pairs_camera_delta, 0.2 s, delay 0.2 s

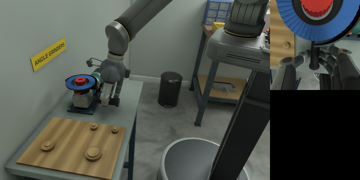R -114 37 780, -24 83 50, 15 -47 87, 23, tips 0 -24 175, 30 22 178, 0 23 178, -30 22 178. Camera 512, 4 -84 -53

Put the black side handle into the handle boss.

position x=+3 y=-1 z=+0 rotation rx=-7.6 ry=-1.2 rz=+1.3 grip=-14 thumb thumb_x=+0 thumb_y=+22 thumb_z=-9 index index_x=+0 index_y=-14 index_z=-5 middle middle_x=+0 middle_y=-13 middle_z=-4 ring ring_x=+0 ring_y=-13 ring_z=-4
